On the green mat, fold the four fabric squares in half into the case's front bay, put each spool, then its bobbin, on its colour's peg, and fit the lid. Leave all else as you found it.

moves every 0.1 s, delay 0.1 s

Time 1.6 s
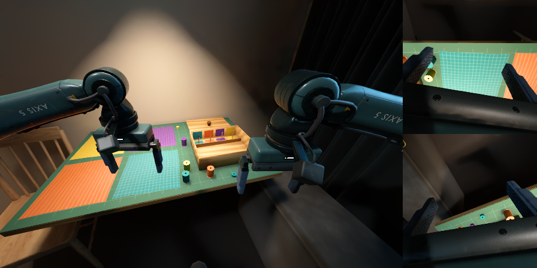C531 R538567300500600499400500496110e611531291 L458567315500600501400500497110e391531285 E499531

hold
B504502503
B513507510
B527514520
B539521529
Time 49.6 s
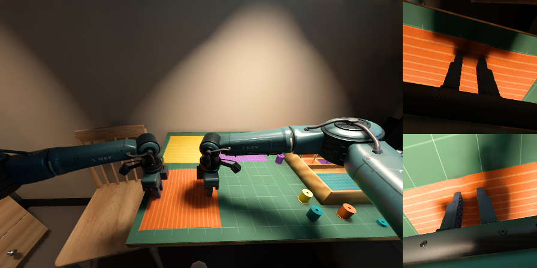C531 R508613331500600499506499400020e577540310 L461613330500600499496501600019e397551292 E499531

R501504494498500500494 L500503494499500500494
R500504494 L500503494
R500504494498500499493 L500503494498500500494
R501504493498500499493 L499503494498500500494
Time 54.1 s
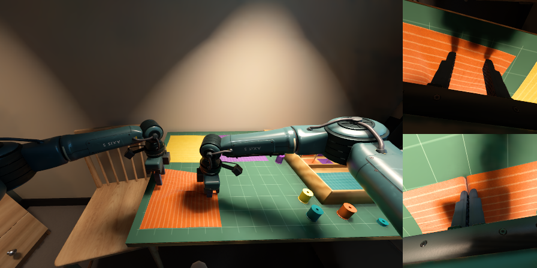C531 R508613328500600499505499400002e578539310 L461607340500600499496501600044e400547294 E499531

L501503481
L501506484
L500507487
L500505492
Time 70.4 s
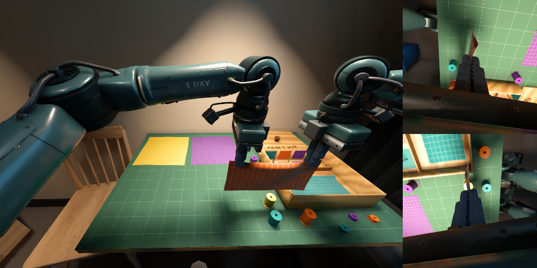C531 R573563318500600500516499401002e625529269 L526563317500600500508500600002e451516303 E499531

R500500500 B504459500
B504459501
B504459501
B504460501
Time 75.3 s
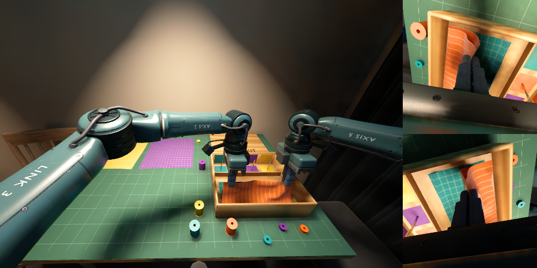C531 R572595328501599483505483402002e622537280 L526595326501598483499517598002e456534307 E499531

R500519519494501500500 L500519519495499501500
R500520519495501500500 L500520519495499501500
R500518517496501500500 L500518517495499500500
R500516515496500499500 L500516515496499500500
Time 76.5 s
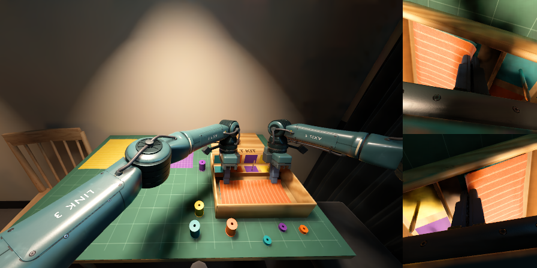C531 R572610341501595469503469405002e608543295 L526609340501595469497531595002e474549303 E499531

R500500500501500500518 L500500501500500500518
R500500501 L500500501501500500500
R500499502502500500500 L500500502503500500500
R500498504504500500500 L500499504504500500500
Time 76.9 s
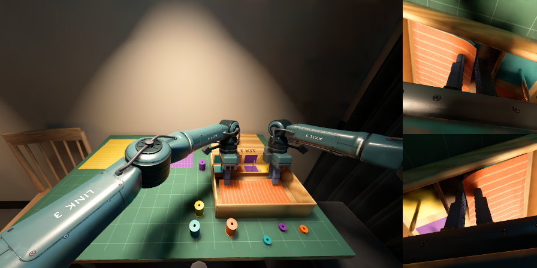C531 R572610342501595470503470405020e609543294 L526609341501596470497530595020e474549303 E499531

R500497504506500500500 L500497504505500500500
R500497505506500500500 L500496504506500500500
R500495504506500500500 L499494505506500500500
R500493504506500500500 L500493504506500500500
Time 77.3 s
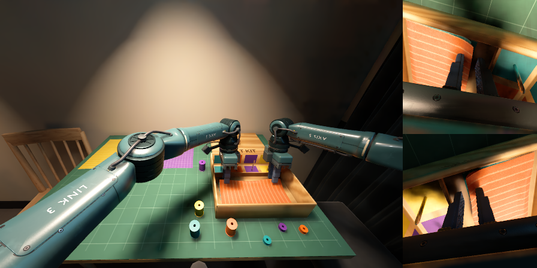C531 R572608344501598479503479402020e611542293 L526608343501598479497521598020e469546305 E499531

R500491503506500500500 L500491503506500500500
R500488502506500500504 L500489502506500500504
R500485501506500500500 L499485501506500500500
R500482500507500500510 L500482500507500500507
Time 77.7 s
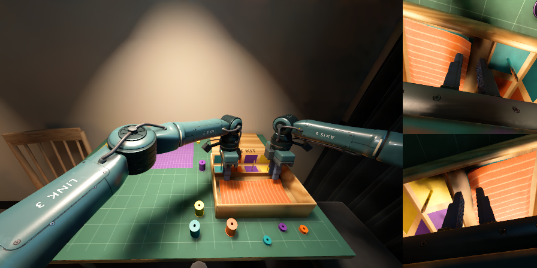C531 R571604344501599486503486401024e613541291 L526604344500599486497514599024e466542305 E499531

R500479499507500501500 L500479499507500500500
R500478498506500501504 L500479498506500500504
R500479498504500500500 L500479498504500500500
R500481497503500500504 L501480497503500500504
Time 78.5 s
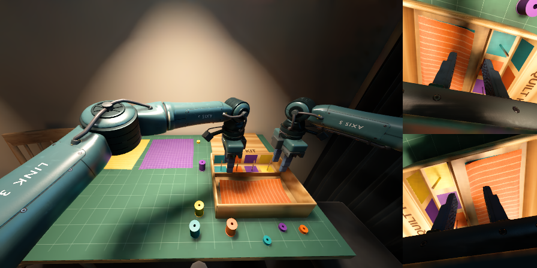C531 R572587342500600499503499400042e619535284 L526587341500600499497501600041e459529306 E499531

R500484494501500500500 L501484494501500500500
R500486494 L500486494
R500491496 L499491496
hold
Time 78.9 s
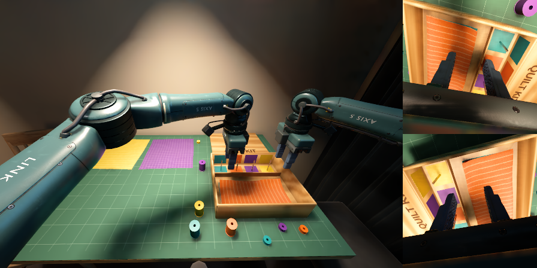C531 R572582340500600500503500400045e620533282 L526581339500600500497500600044e458526305 E499531

hold
hold
hold
B502504500
B506509500
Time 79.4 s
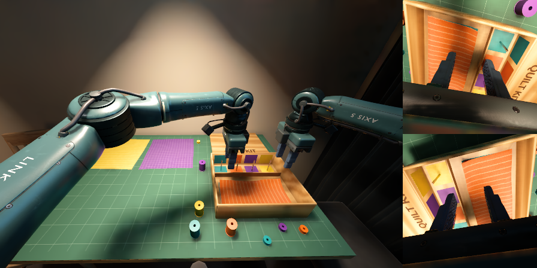C531 R572581340500600500503500400045e620533282 L526581339500600500497500600044e458525305 E499531

B511516500
B516522500
B519528500
B522532500
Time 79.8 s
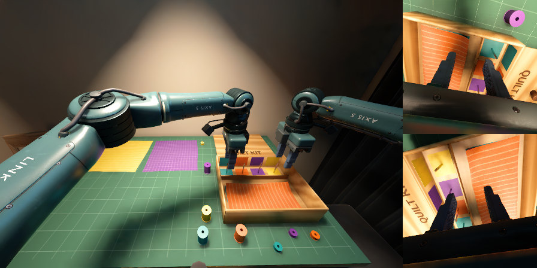C531 R572582340500600500503500400045e619533282 L526581339500600500497500600044e458526305 E499531

L500500500 B524535499
B525536499
R500500500 B525536500
B524534500
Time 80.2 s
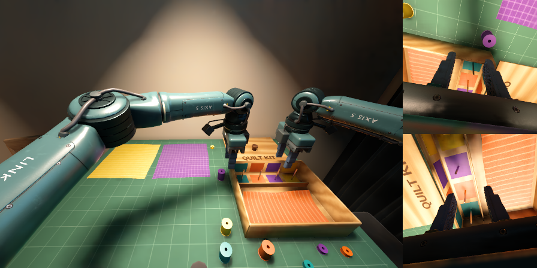C531 R572582340500600500503500400045e620533282 L526581339500600500497500600044e458526305 E499531

B523532500
B520529499
B517524500
B513519500
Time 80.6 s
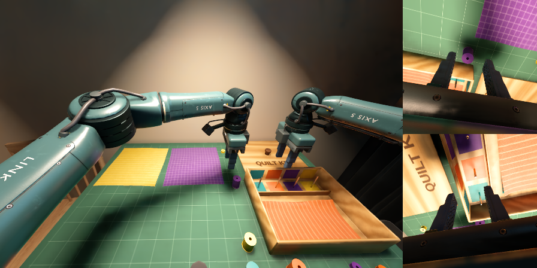C531 R572581340500600500503500400045e620533282 L526581339500600500497500600044e458526305 E499531

B508512500
hold
hold
hold
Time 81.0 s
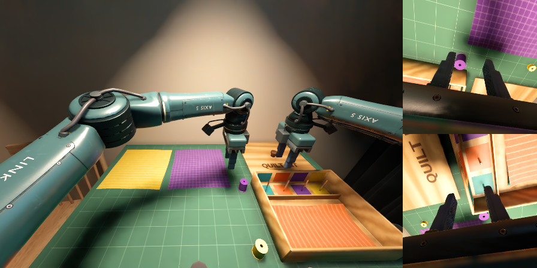C531 R572581340500600500503500400045e620533282 L526581339500600500497500600044e458526305 E499531

hold
hold
hold
hold
R498500501 L498500501
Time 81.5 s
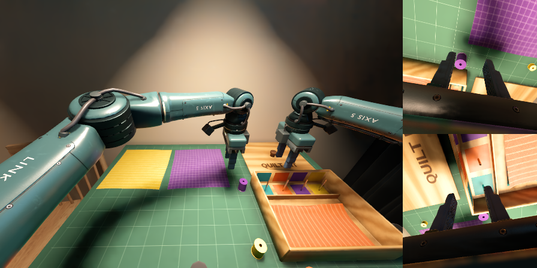C531 R572581340500600500503500400045e620533282 L526581339500600500497500600044e458526305 E499531

R495500503 L495500503
R490500506 L490500506
R485500508 L485501508
R481501511 L481501510
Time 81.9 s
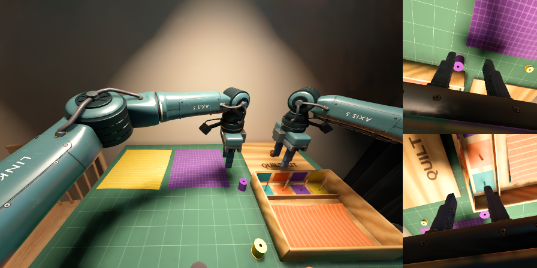C531 R569581342500600500503500400045e618533284 L523581340500600500497500600044e457525305 E499531

R478502513 L477502512
R475505515500499500500 L474505514500499500500
R472508516 L472508516
R470511517 L470510517
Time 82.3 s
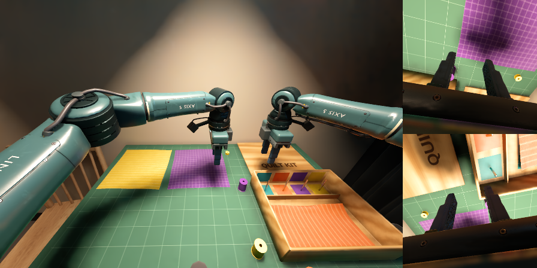C531 R559583347500600500504500400045e612532291 L513583346500600500496500600044e449526306 E499531

R468513518 L468512518
R468515519 L467514518
R467516519500499500500 L467516518499499501500
R467517519 L467517518
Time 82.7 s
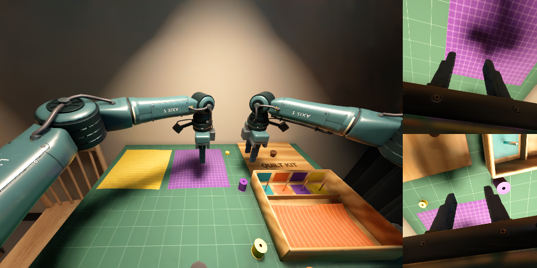C531 R544589355500600499505499400045e597535302 L498589354500600500496500600044e439530307 E499531

R468518518 L468519518
R470519517 L469519518
R471519517 L471519516
R474519515 L473518515500499500500
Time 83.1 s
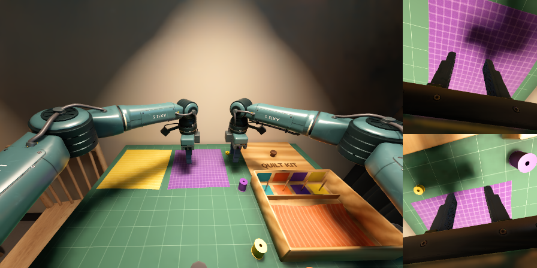C531 R533596362500600499505499400045e587538307 L487596360500600499495501600044e435534307 E499531

R476518514 L476518513
R480518512500499500500 L480517511
R483517509 L483516509
R489515506 L488515507
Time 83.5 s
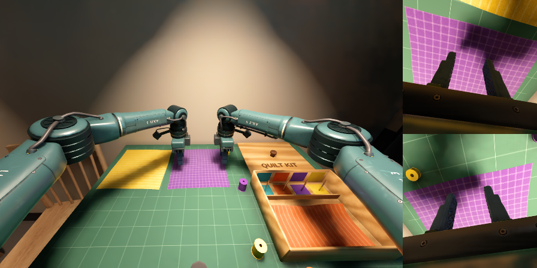C531 R523603367500600499506499400045e574542311 L477603365500600499495501600044e431538307 E499531

R493513504 L493513504
R497512502 L497512502
R499511501 L499511501
R500507500 L500507500
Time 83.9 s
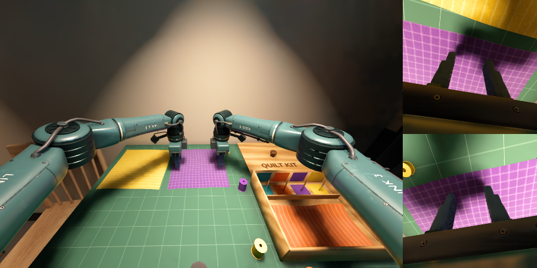C531 R521609368500600499506499400045e569546312 L474608367500600499495501600044e430541307 E499531

R500503500
hold
hold
R499503500 L501503500
R499507500 L501506501
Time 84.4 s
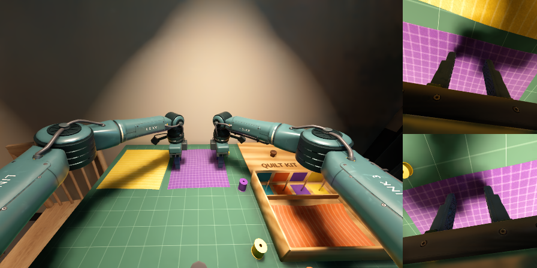C531 R521610369500600499506499400045e568547312 L474610367500600499495501600044e431542307 E499531

R500509500 L500508501
R501508501 L500507501
R500506501 L500506500
R500505500 L500505499
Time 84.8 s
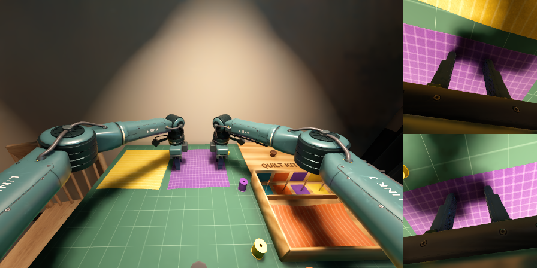C531 R521613369500600499506499400044e568548312 L474612367500600499495501600044e431544307 E499531

hold
L500503500
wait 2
R500505500 L499504500
R500506500499500500496 L499506500499500500496
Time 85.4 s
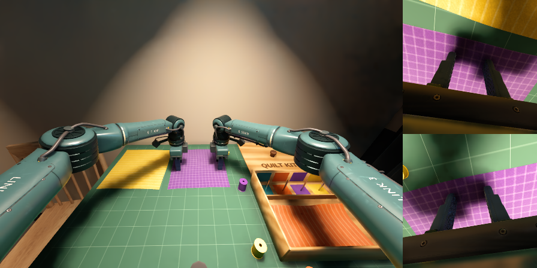C531 R520613369500600500506500400044e568548312 L474613367500600500495500600044e431544308 E499531

hold
hold
L500506498
R500506499498500500495 L500506498498500500496
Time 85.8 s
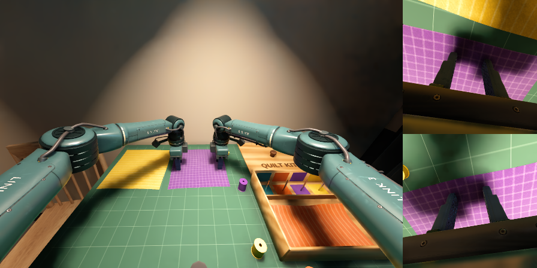C531 R520613369500600500506500400041e568548312 L474613368500600500495500600040e431544308 E499531

hold
R500506498499500500496 L500506498498500500495
hold
R500506498498500500495 L500506497498500500496
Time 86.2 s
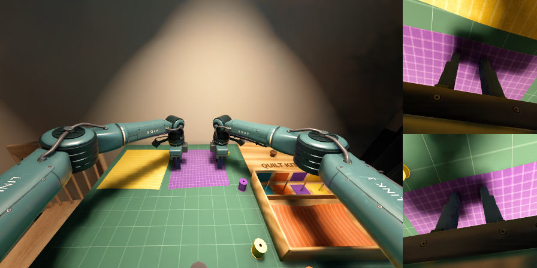C531 R520613369500600500505500400033e568548312 L474613368500600501494499600032e431544308 E499531

R500506498
hold
hold
L500502497
L500498497498500501513
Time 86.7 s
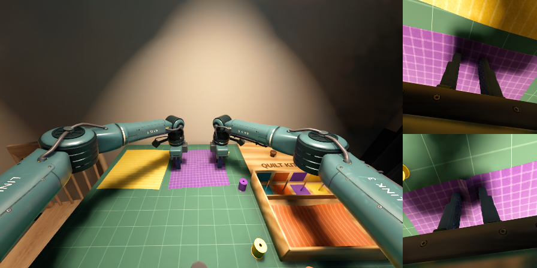C531 R520613369500600500505500400029e568549312 L474613368500600501494499600029e431544308 E499531

L500496498499500500500
L500495499500500500500
hold
L500500499501500500500
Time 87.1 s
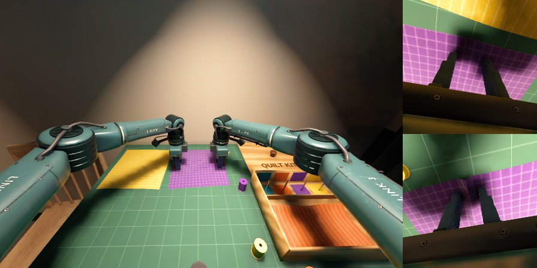C531 R520613369500600500505500400029e568548312 L474611367500600500494500600042e430543307 E499531

L500504499
L500506500
L500507501
L500507501
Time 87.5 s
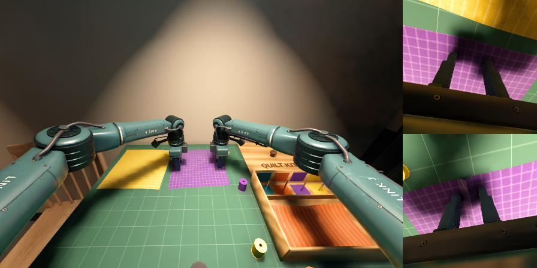C531 R520613369500600500505500400028e568548312 L474613367500600501494499600042e430544307 E499531

hold
L500506500499500500496
hold
hold
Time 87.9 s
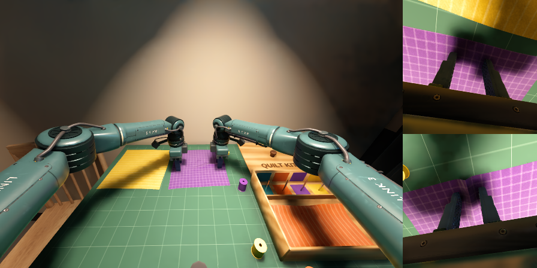C531 R520613370500600500505500400029e568549312 L474613367500600501494499600038e430544307 E499531

hold
L500506499499501500496
hold
hold
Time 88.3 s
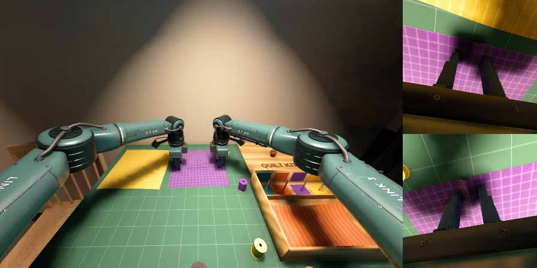C531 R520613370500600500505500400029e568549312 L474613367500600501495499600035e430544307 E499531

hold
L500506499499500500495
hold
hold
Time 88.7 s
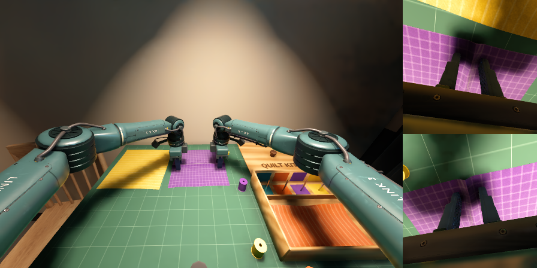C531 R520613370500600500505500400029e568549312 L474613367500600501494499600030e430544307 E499531

hold
L500506499499500501496
hold
L500506499499500500497
hold
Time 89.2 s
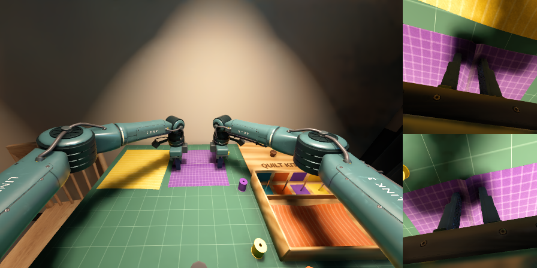C531 R520613370500600500505500400029e568549312 L474613367500600501494499600025e430544307 E499531

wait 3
R500501501500500500500 L500501501500500500500
hold
hold
L500501500500500500503
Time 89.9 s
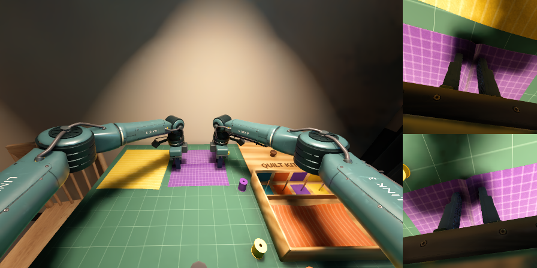C531 R520613369500600500505500400028e568548312 L474613367500600501494499600024e430544307 E499531

hold
L500501500500500500497
R500503499499500500500 L500503499
R501506497498499500496 L500506498499500500500
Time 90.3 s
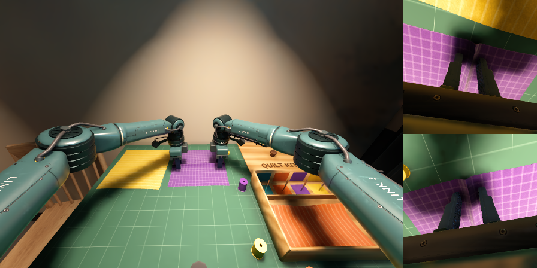C531 R520613369500600500505500400028e568548312 L474613367500600501494499600022e430544307 E499531

L500506498
hold
hold
R501507498498500499493 L500506498499501501496
hold
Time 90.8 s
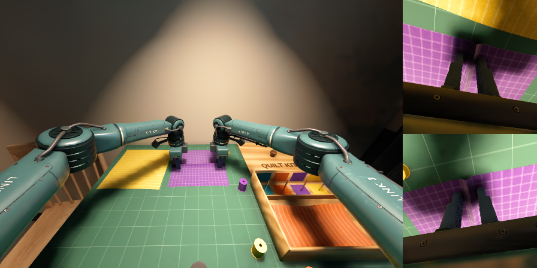C531 R520613370499600500506500400021e567549312 L474613367500600501494499600022e430544307 E499531

L500506498499500500500
hold
R501506497498500500495 L500506499499500500495
hold
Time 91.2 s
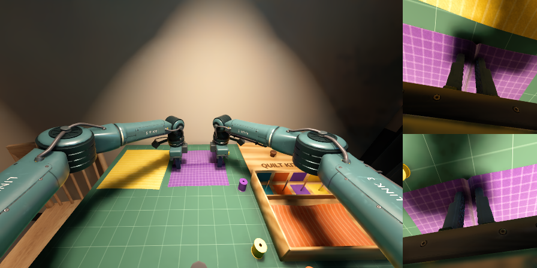C531 R521613370500600500506500400015e567549312 L474613367500600501494499600015e430544307 E499531

R500506497498501500493 L500506499499500500493
R500506497498501499493 L500506499499500500493
hold
R500506498499500500495 L500506499499500500495
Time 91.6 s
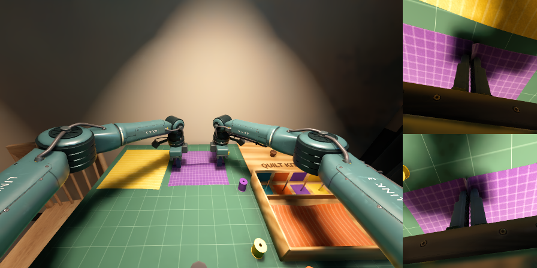C531 R521613370500600500505500400005e567549312 L474613367500600501494499600005e430544307 E499531

hold
hold
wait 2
L500505498
R500505499
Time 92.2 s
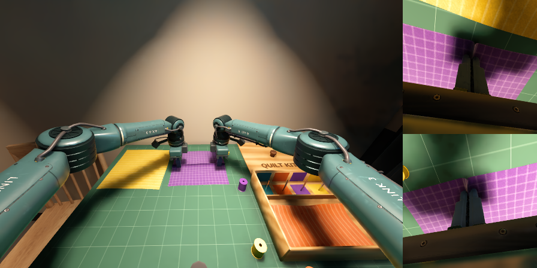C531 R521613369500600500505500400002e568549312 L474613367501600501494499600002e430544307 E499531

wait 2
R500503499 L500502498
R500500499 L500499498
R500494499499499500500 L500494499
R500487499 L500487500500501500500
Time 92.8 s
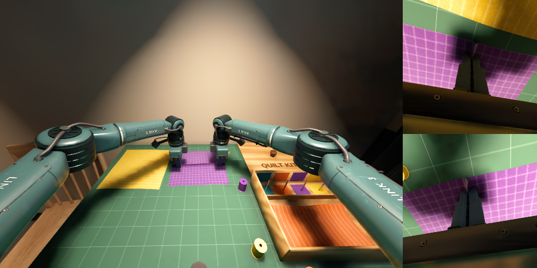C531 R521613369500600499505499400002e568548312 L474613366500600500494500600002e430544307 E499531

R500480500 L500480501
R501477500 L500477501
R501474500 L500474500500501500500
R500471500500499500500 L500472500
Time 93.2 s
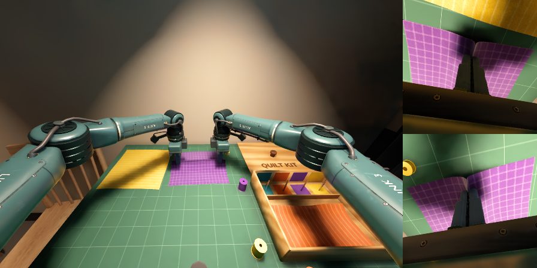C531 R521605369500600499506499400002e569543312 L474604367500600500495500600002e429539307 E499531

R499469500 L499469500500501501500
R500468500 L500468500499501501500
R502467499500499500500 L502467499500502500500
R504466497 L504467497
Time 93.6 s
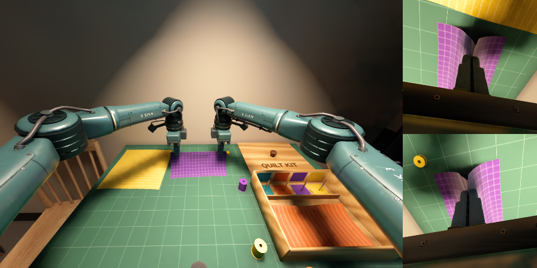C531 R521592369500600499507499400002e569537311 L474591366500600500497500600002e429533306 E499531

R507467493500499500500 L507466493500501500500
R511467489 L511467490499502500500
R516469485500499500500 L515469486
R518470483500498500500 L518470483500502500500
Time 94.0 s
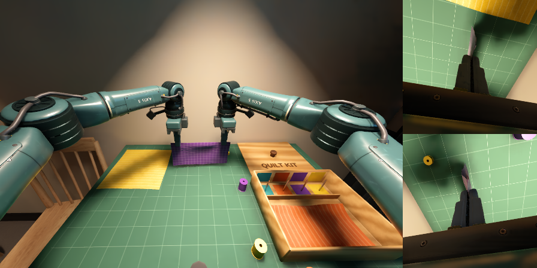C531 R524578365500600499508499400002e576530309 L478578363500600500500500600002e430526305 E499531

R520473480 L520472481
R522475478 L522476479500502500500
R524479476500499500500 L524480477
R525483475 L526483475500502500500
